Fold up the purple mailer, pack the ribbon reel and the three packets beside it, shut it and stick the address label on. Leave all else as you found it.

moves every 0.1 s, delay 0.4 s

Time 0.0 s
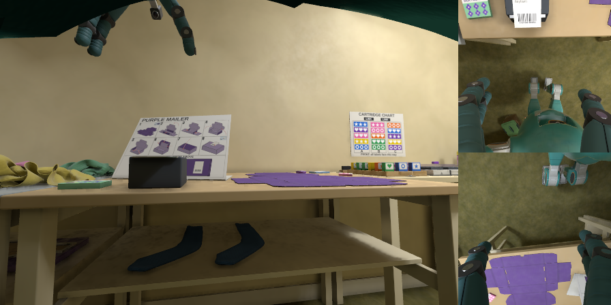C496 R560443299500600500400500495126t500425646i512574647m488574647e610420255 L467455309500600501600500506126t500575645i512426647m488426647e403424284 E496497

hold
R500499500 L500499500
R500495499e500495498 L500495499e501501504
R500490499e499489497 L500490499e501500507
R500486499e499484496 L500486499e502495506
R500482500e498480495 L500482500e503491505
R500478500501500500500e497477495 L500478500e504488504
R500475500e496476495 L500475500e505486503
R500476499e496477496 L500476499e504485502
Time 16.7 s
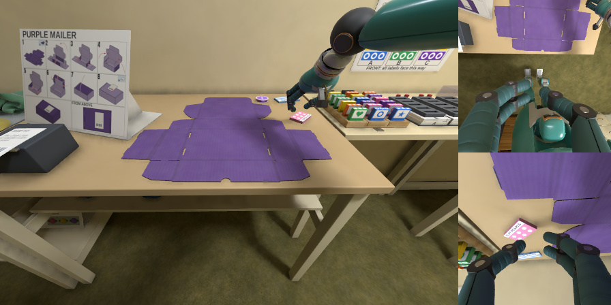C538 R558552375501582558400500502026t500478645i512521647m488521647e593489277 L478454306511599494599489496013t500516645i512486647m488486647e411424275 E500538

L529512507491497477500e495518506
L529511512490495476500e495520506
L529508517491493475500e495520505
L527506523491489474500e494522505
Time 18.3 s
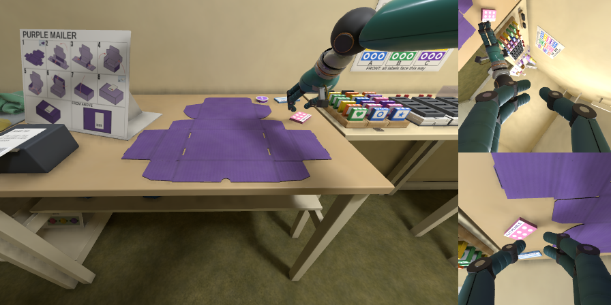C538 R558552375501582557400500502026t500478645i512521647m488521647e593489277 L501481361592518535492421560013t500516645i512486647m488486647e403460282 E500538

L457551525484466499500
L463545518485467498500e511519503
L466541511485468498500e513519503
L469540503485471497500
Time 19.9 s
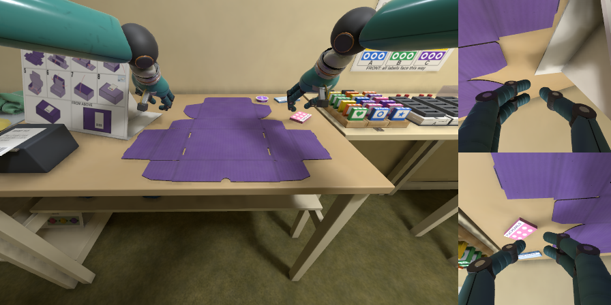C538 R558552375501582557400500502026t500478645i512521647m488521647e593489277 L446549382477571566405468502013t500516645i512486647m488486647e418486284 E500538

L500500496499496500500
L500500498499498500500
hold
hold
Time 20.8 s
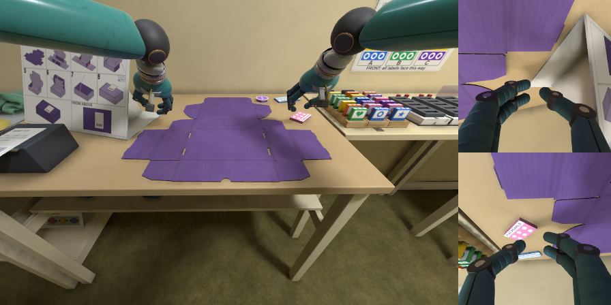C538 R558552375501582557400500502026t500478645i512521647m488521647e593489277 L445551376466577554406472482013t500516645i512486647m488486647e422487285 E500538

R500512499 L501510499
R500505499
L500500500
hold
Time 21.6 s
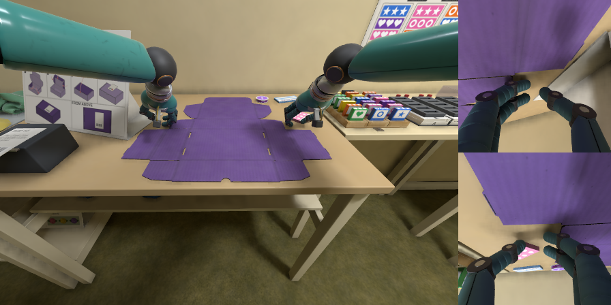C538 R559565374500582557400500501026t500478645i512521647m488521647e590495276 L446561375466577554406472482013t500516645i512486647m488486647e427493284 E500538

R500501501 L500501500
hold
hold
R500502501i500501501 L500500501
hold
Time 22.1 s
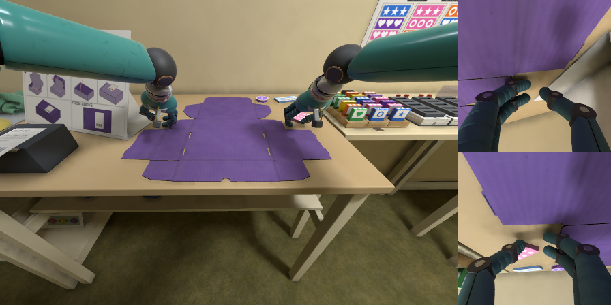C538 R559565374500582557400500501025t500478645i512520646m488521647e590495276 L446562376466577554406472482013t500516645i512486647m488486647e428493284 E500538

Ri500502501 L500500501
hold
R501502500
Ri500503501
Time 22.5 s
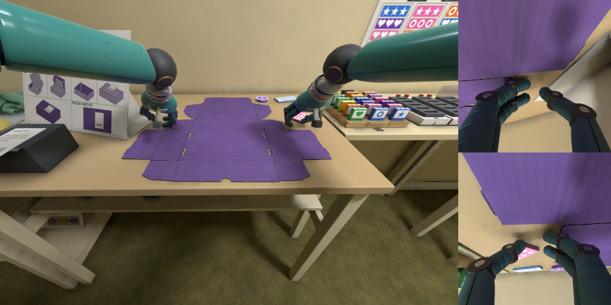C538 R559565374500582557400500501025t500478645i512520646m488521647e589495277 L446562376466577554406472482013t500516645i512486647m488486647e428493284 E500538

hold
hold
Ri500503501 L499501501
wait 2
Ri500503501
Li500499500
hold
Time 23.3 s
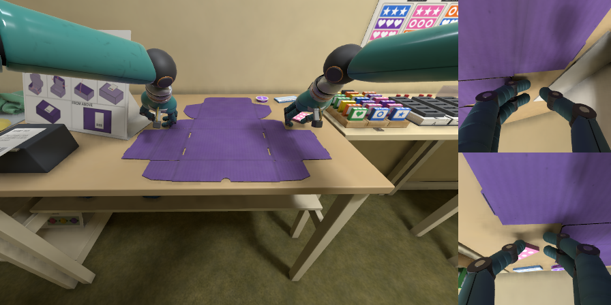C538 R559565374500582557400500501025t500478645i512520646m488521647e589495277 L446562376466577554406472482013t500516645i512486646m488486647e428493284 E500538

hold
Ri500504501
hold
Ri500504502 L500501501
hold
Li500498501
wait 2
R500503490500501499500 L500501489
R499503478 L500502478500500499500i500497502
R500503471 L499502471
R500504469 L499502468
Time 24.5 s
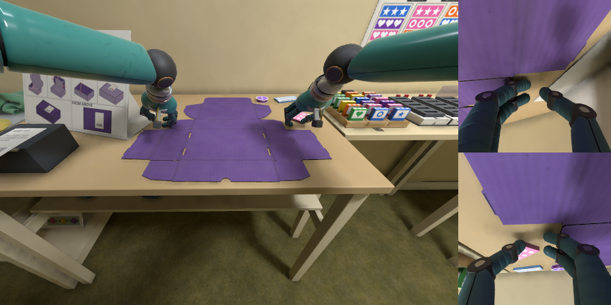C538 R559565374500582557400500501026t500478645i512521647m488521647e590495277 L446562376466577554406472482012t500516645i512486646m488486647e428493284 E500538

R500504468i500502500 L499502468
R500504468 L499502468
R500504468i500501500 L499503468
R500504468 L499502468i500496501
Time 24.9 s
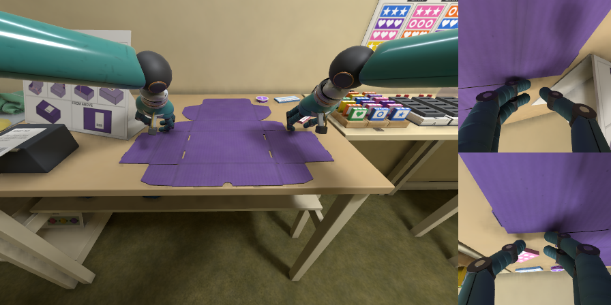C538 R559565365501582558400500502027t500478645i512523647m488521647e596496273 L446562366467577555406473482012t500516645i512486647m488486647e419494282 E500538

R500503467499499499500 L499502467
R500503468 L499502468e486499492
R499504471i500501500 L499503470e488499494
R499504475 L499503475
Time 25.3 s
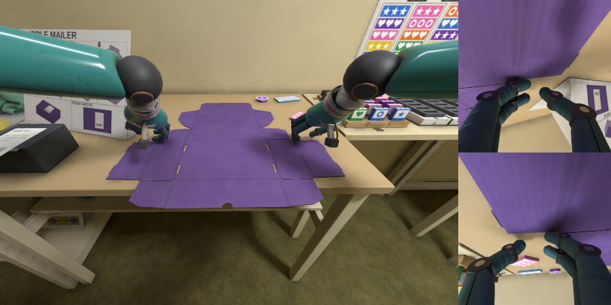C538 R558565352501582558400500502026t500478645i512522647m488521647e606497266 L446562353467577555405473482012t500516645i512487647m488486647e409494278 E500538

R500503484i500500501 L500503484
R501503494i500501501 Li500496501
L499502499
hold
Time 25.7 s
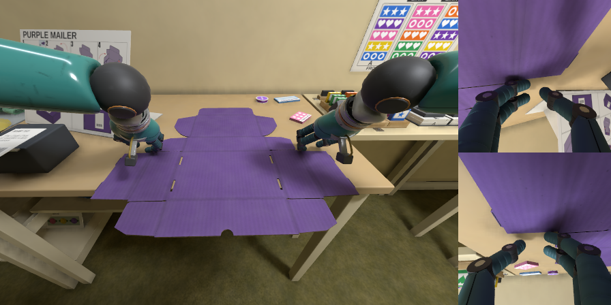C538 R557565339501582558400500501026t500478645i512521646m488521647e612497260 L445562339467577555406473482013t500516645i512486647m488486647e402494274 E500538

R499501499t500504500i500497501m500496500 L500500498500499500500t500504500i500492501m500495500
R493487501497504501500t500505500i500496500m500495500 L501486492500498496500t500508500i500486500m500491500
R485473504494509503500t500505500i500495500 L502471483501498491500t500508500i500485500
R473470509491516505500t500507498i500494498m500494499 L503469468504497482500i500494500
R463480511486523507500t500516494i500487496m500488496e457496534 L504479451505495473500i500501500
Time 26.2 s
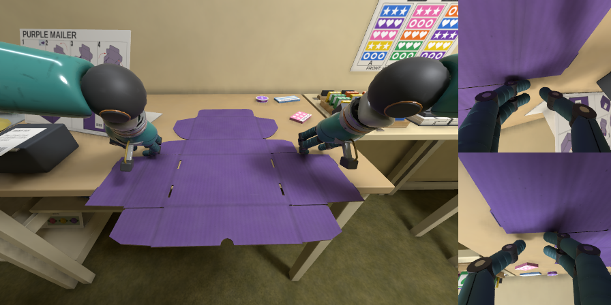C538 R557565337501582558400500501026t500478645i512521646m488521647e614497259 L445562337467577555406473482013t500516645i512485646m488486647e400494274 E500538

R459489512484525507500t500500501i500499500m500500501 L505489444506494469500i500505500
R458493512485525507500t500495502m500503501 L507496443507493468500
R460499511485525508500 L510502443506493468500
R460500512485525508500t500496501 L513504445506494468500
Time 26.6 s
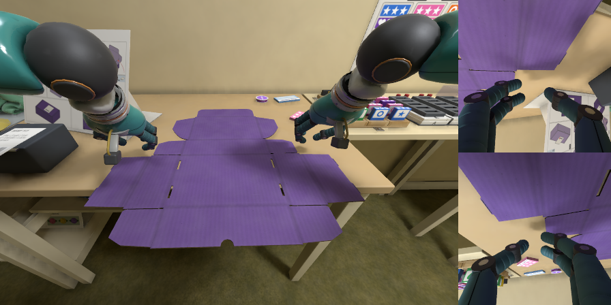C538 R551556338504586550401496515015t500484645i512516646m488516646e608495265 L446552328478580556403488478031t500523645i512472647m488478647e391491269 E500538

R463504511486523507500 L514510453506495470500e479511444
R465508510487522507500 L514516460506495471500e487516445
R472513509489519506500 L524517458506495471500
R480518506492513504500 L539512453506495470500
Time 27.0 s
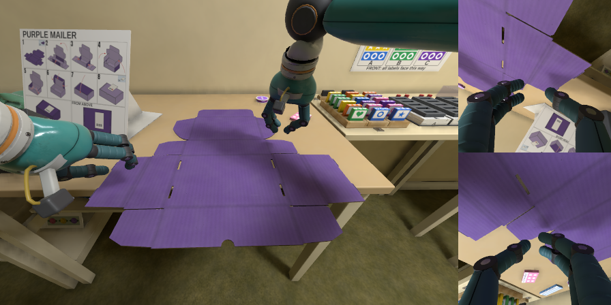C538 R535553343508595529413493548011t500486645i512514646m488514646e584495279 L449549306506579561409530471030t500524645i512477647m488477647e373492246 E500538

R490516503496508502500 L546516458506495469500
R497507501 L544524469506494471500
R501502501 L536528483504496479500e541543444
L524526498503498489500e532528475
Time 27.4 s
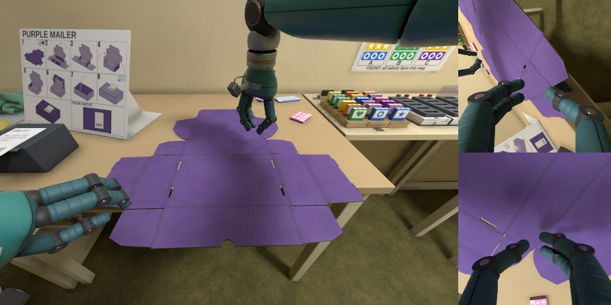C538 R518556348503600504438499578015t500483646i512515646m488515647e559492284 L458554284537561570440573468030t500524645i512477647m488477647e367501221 E500538

L513518505e519516492
L504507503500500499500e507506498
Le501501500
hold
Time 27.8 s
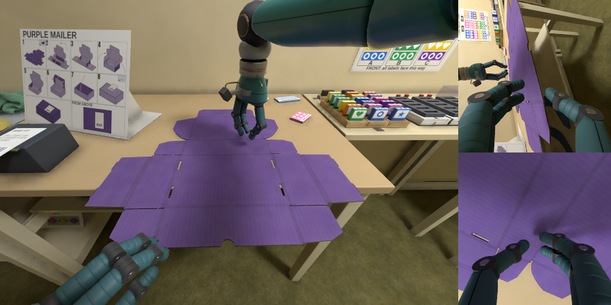C538 R515560348501600500444500583015t500483646i512515646m488515647e551491284 L476562271552537577477593471030t500524645i512477647m488477647e381523192 E500538

hold
hold
R499504500 L507498511
R499507500500499501500 L513496521
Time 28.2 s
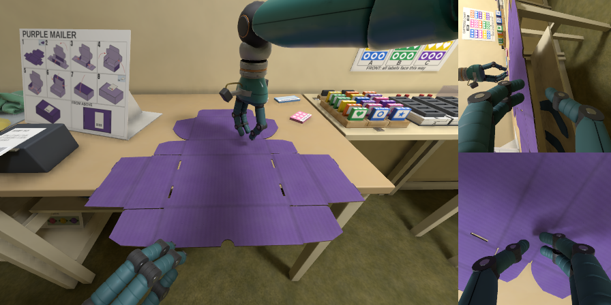C538 R515560348501600500443501582015t500483646i512515646m488515647e551491284 L479567272553534578481594472030t500524645i512477647m488477647e386527189 E500538

R499509500 L514499523
R500509499 L512504518
R499507499500499500500 L507503510
R499505500 L503501503
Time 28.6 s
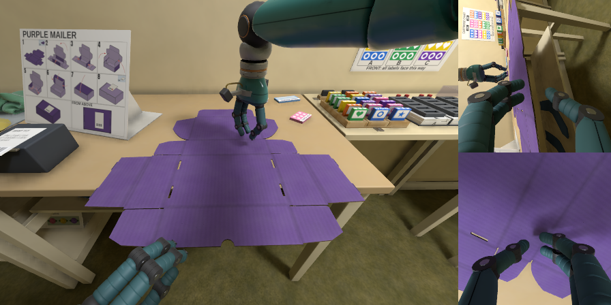C538 R515561349501600500443500582015t500483646i512515646m488515647e550491284 L480566274553534578481594472030t500524645i512477647m488477647e387528192 E500538

hold
R500501500
hold
hold
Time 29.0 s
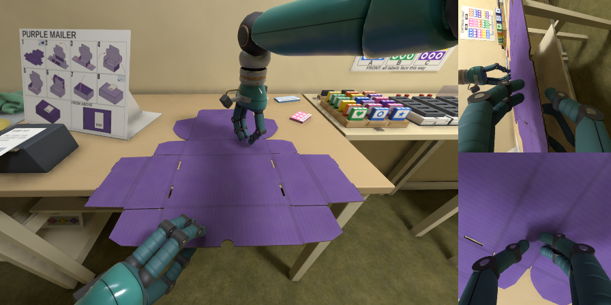C538 R515564348500600500443500582015t500483646i512515646m488515647e549492283 L485566281553534578481594472030t500524645i512477647m488477647e390532200 E500538

hold
R500503500
R500506500
R500507500
R500508500
hold
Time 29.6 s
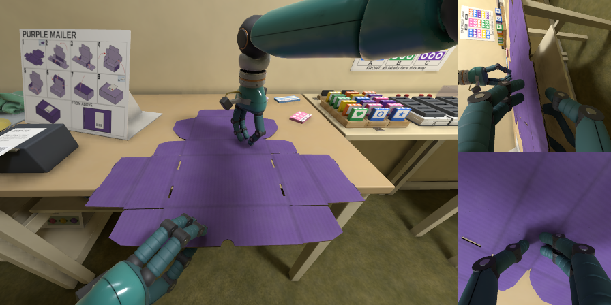C538 R514565348500600500442500581015t500483646i512515646m488515647e548492283 L486567281553534578481594472030t500524645i512477647m488477647e390532201 E500538

hold
L500500501
Ri500501501
L500498502500501500500
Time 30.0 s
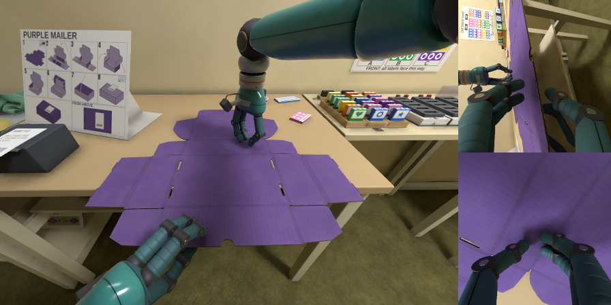C538 R514566349500600500442500581015t500483645i512515646m488515646e547492283 L486567282553534578481594472030t500524645i512477647m488477647e390532201 E500538

R500509500 L501489506499507501500
R500508500m500501501 L502479511498513501500
Rt500500501i500502501 L502470513496514503500
L502463512493513506500e472453573
R500507499500500501500 L501457515492512508500
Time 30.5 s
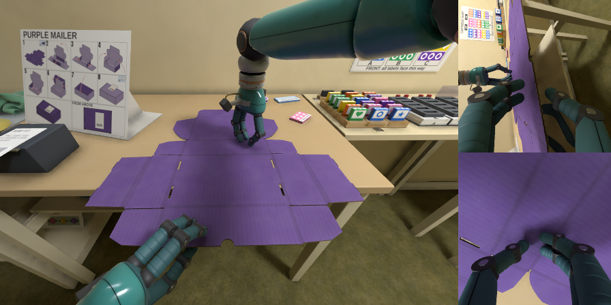C538 R514566349500600500442500581015t500483645i512515646m488515646e546492283 L486567282553534577481594472030t500524645i512477647m488477647e390532201 E500538

L501452520492511509500
Rt500500501 L501451525491508510500t500498500
Rt500500501i500502501 L502453529492505510500
L502456534492503510500t500497500
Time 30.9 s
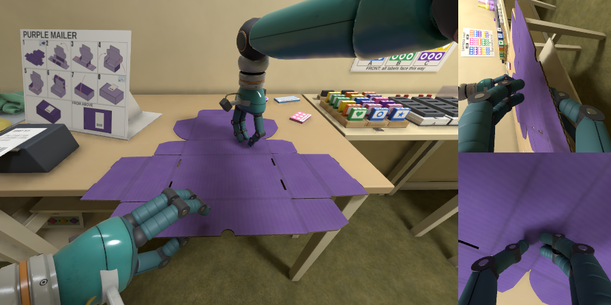C538 R514566349500600500442500581015t500483645i512514646m488515646e546492283 L487557284564540565473592471031t500525646i512477647m488477647e379518226 E500538

L502460538492501510500
Ri500502500 L502464542492500510500t500497499e519444533
Re498502499 L502469544492500509500t500497499e521451528
L502473547493500509500t500497499
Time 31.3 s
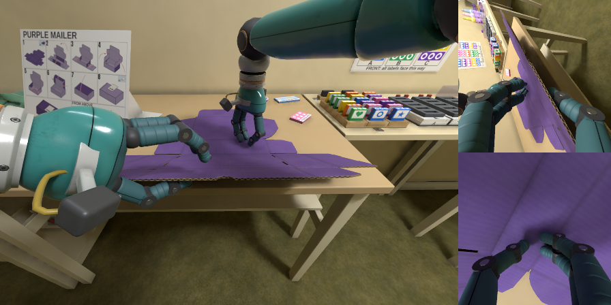C538 R514566349500600500442500581014t500484645i512515647m488515647e547492283 L488537292565557550455582465032t500526646i512477647m488477647e377490254 E500538

Rt500499501i500501500 L503478546493500509500
R500508500i500499500 L502483539494500508500
L501490527496500505500
Rt500499501 L500499504500500500500
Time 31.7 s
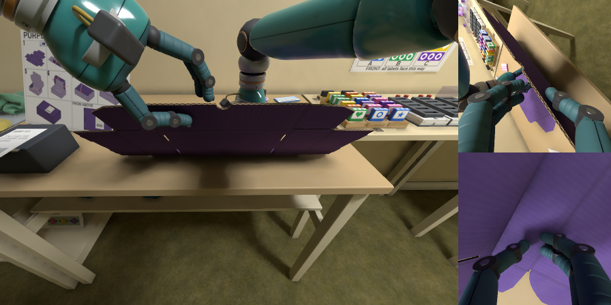C538 R514566349500600500442500581015t500484645i512516647m488516647e546492283 L488520309555573541441568456031t500525646i512477647m488477647e384466268 E500538

L499506482503500496500
L498514466506500493500
Rm500502500 L499521458507500492500
Rt500498501 L499526456507500491500
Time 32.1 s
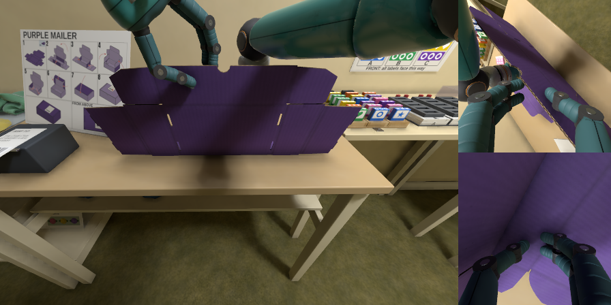C538 R514566349500600500442500581015t500484646i512516647m488515647e546491283 L489513325546582533434557451030t500524646i512477647m488477647e394458276 E500538

L499530458507500490500
L499534462508500490500
L499537465508500490500t500501500
L498539469507499491500
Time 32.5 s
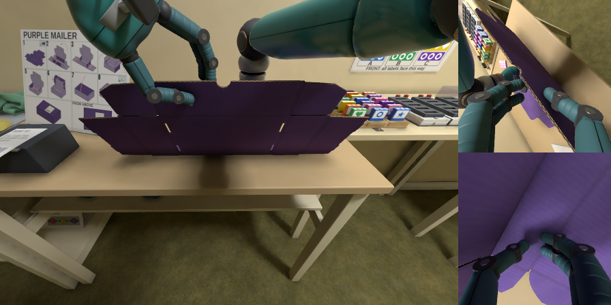C538 R514566349500600500442500581015t500484646i512516647m488515647e546491283 L489519312553575539440566456028t500522645i512477647m488477647e386464270 E500538

Rm500500501 L498537475507498492500t500502500e492549460
L499523486505498495500
L500508496
Rt500498501
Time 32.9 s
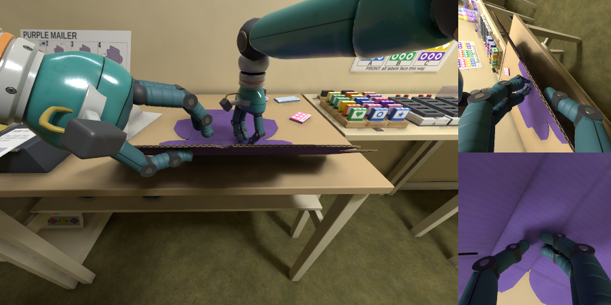C538 R514566349500600500442500581015t500484645i512516647m488516646e546491283 L488533295564561547451579463028t500522645i512477647m488477647e378485257 E500538

R501508499
hold
hold
hold
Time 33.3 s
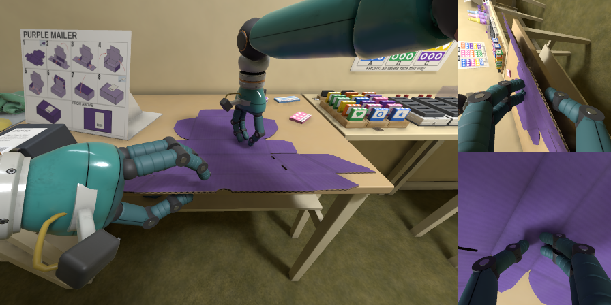C538 R514566349500600500442500581015t500483646i512515647m488516647e546491284 L488542288567552553459585468030t500524645i512477647m488477647e376499246 E500538

hold
Rt500499501m500501500 L500501502
Rm500500499
L501501502
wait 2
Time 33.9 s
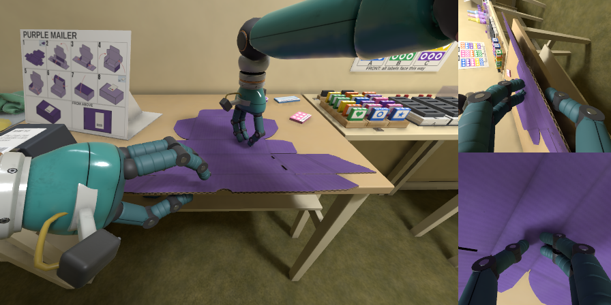C538 R514566349500600500442500581015t500483646i512515647m488516647e546492283 L488542288567552553459585468030t500524645i512477647m488477647e376499246 E500538

Rm500500501
Rt500488501i500510500m500509501 L500509497501498498500
Rt500482501i500516500m500512501 L499525491504495495500
R501499498500499500500t500480500i500517499m500513500 L498537488506493494500
R502483496500497500500t500480501i500515500m500513501 L497539489506493494500
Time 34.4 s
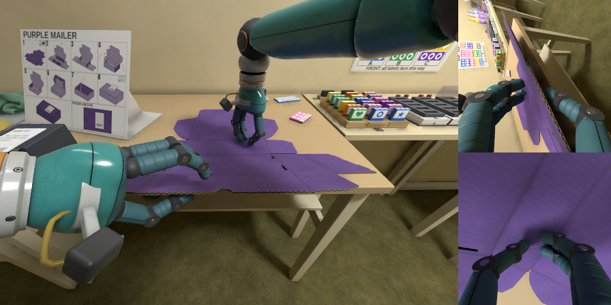C538 R514566349500600500442500581015t500484645i512516647m488515646e546492283 L488542289567552553459585468030t500524645i512477647m488477647e376499246 E500538

R502469493500491500500t500492500i500504500m500508500 L497535491505495495500
R501465484500483500500t500503500i500498501m500502500 L497530493504496496500e511524461
R500475476500477500500t500507500i500495501m500498500 L498521495
R501487472499475500500t500507500i500496500 L499509498501499499500
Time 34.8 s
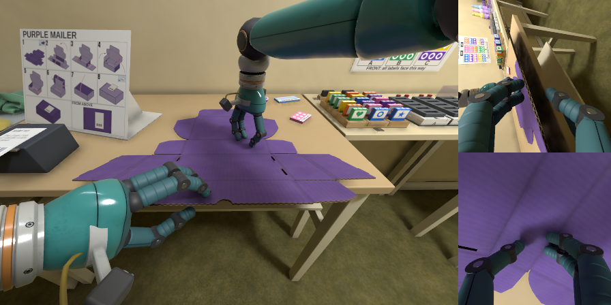C538 R514566349500600500442500581029t500477645i512524646m488521646e548492283 L487549287567547558465588469030t500524645i512477647m488477647e377511234 E500538

R500497472499474500500
R499504472499474500500
R499513474499475500500
R499525477499478500500
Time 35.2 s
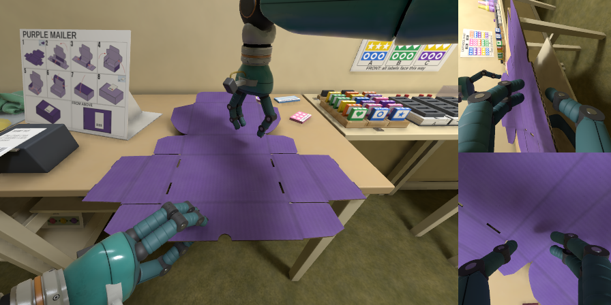C538 R515552342500600501424499565046t500467646i512531647m488530647e562493284 L486564284565538566474593473030t500524645i512477647m488477647e381523218 E500538

R500530483499484500500
R500527491500492500500
R499519497
hold
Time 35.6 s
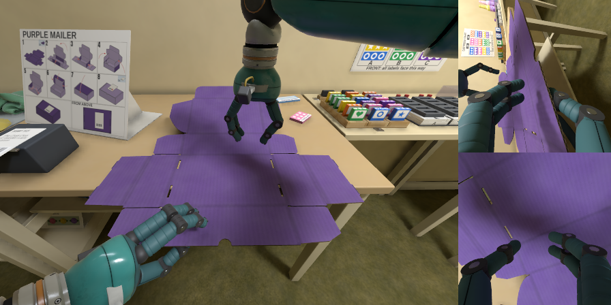C538 R514553330500600500405500531040t500471646i512528646m488528647e571497281 L486564284565537566474593474030t500524645i512477647m488477647e381523216 E500538

hold
hold
R501501500
L500501499
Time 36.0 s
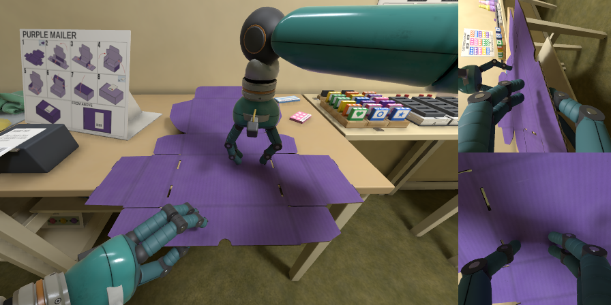C538 R514563325500600500401500516040t500471646i512528646m488528647e572502278 L486564284565537566474593473030t500524645i512477647m488477647e381523216 E500538

L500501498
hold
hold
hold
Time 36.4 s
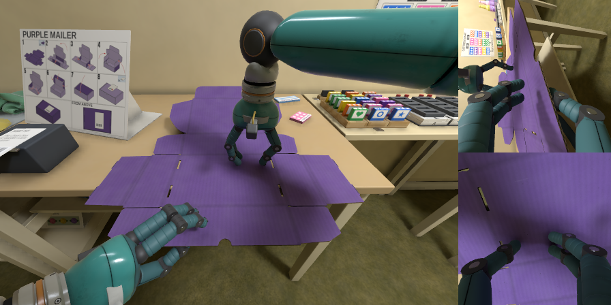C538 R514564325500600500401500516040t500471646i512528646m488528647e572502278 L486564284565537566474593473030t500524645i512477647m488477647e381523216 E500538

R501502500
R501505500
R500507500
R499507499
R500507499
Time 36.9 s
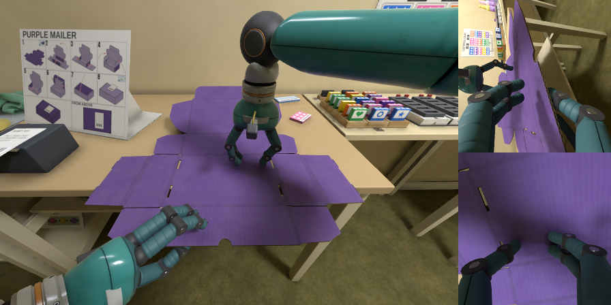C538 R514565325500600500401500516040t500471646i512528646m488528647e572502278 L486564283565537566474593473030t500524645i512477647m488477647e381523216 E500538

hold
hold
hold
Rt500502500m500501500
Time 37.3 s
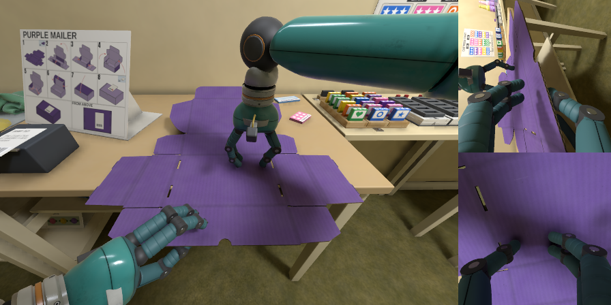C538 R514566325500600501401500517041t500470645i512528646m488527646e572503278 L486564283565537566474593473030t500524645i512477647m488477647e381523216 E500538

R500508499i500500501 L500496502498505503500
R500510499m500502501 L500491504493512508500
R500512499 L498488507488512509500e485456561
R501513499 L497488509485504506500e493463548
R501515499t500503500 L498489509482497503500t500498500e499472538
L499489510480491500500e502479531
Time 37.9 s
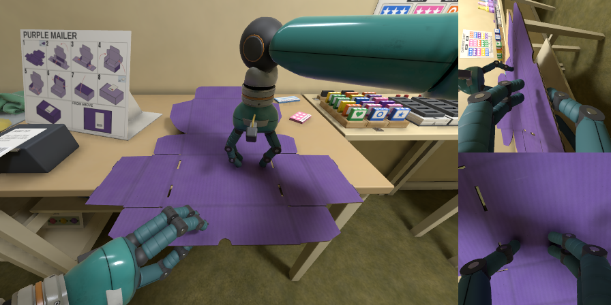C538 R514566325500600501401500517041t500470645i512528646m488527646e572503278 L486565283566538565473593473030t500524645i512477647m488477647e380521219 E500538

Rt500502501m500501501 L498490511479487498500t500496500
Rt500505500i500497500m500498500 L498489512480486498500
Rt500509498i500494499m500495499 L498489513481485496500t500495499
Rt500511498i500493499m500494499 L498490515482484494500t500494499
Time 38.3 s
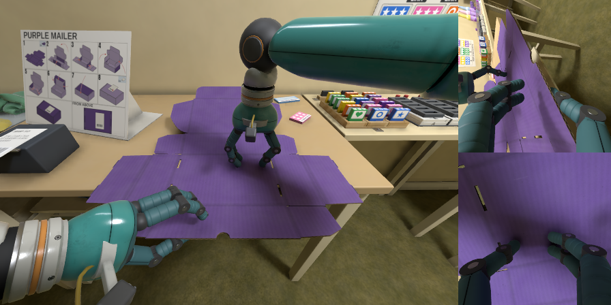C538 R514566326500600501401500517041t500470645i512528646m488527646e571503278 L486561285567555549461583460032t500526646i512477647m488477647e377506241 E500538

Rm500494499 L498491516483484493500t500493499
Rm500494499 L498490519482485494500
R502515498m500497500 L498491525481488497500t500492498
Rt500506499i500497500m500501500 L498493532479493500500t500491498
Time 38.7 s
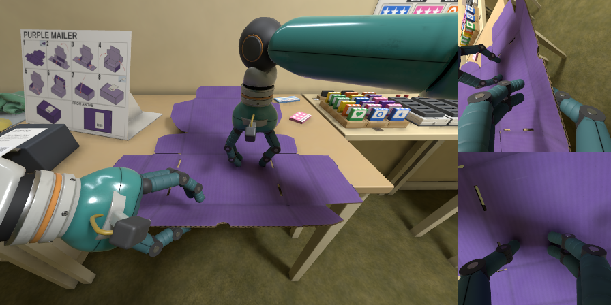C538 R514566326500600501401500517040t500469645i512527646m488526646e571503279 L485557289560569541476564427033t500527646i512477647m488477647e378501249 E500538

Rt500504500i500498501m500503501 L498497537479497502500
R501516497t500502501i500499501m500504501 L496503539481499501500t500491498
Rt500501501i500500501m500504501 L494511537485499501500t500491498
Rt500500501m500505501 L493517533489499502500
